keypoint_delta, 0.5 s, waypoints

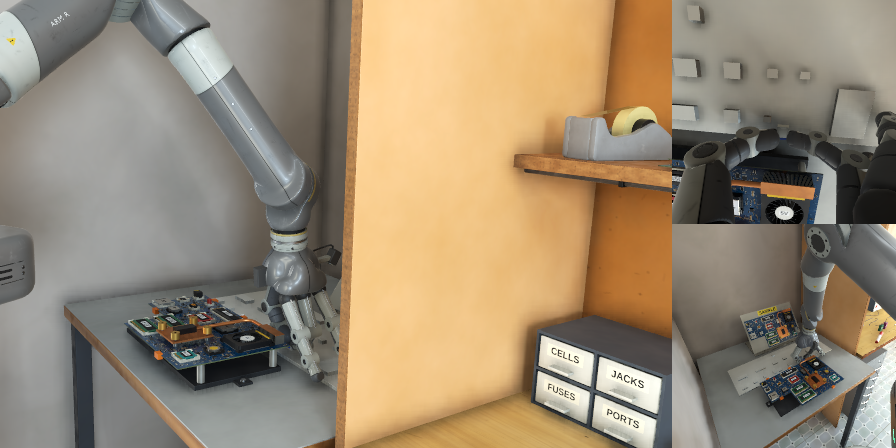R -59 413 1102, 4 99 11, 59 6 -80, 8, tips 0 -18 158, 30 118 162, 0 13 160, -30 118 163. Base. Camera 437, 1 18 98, 100 -4 0

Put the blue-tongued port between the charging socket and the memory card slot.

R430445545496503482507499511t500501499i500500500m500499499r500503497 B500500500
